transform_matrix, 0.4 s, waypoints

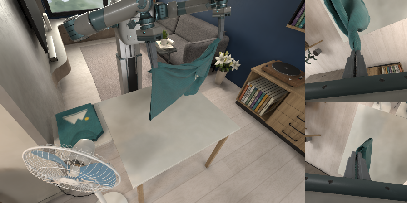R 711 -186 566, 32 6 -95, -93 -19 -32, 5. L 597 376 568, 32 6 -94, -91 30 -29, 3. Base. Camera 1283 -526 968, -62 37 -70, 48 87 3
right matrix: 0.200 -0.927 0.316 0.711 -0.980 -0.190 0.065 -0.186 0.000 -0.323 -0.946 0.566; gripper: 0.005
left matrix: -0.262 -0.909 0.323 0.597 -0.953 0.297 0.062 0.376 -0.152 -0.292 -0.944 0.568; gripper: 0.003
base: 0.000 0.000 0.000

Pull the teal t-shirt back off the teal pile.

right matrix: 0.117 -0.878 0.464 0.796 -0.993 -0.106 0.050 -0.233 0.006 -0.466 -0.885 0.570; gripper: 0.000
left matrix: -0.631 -0.619 0.467 0.734 -0.678 0.733 0.057 0.343 -0.378 -0.281 -0.882 0.573; gripper: 0.002
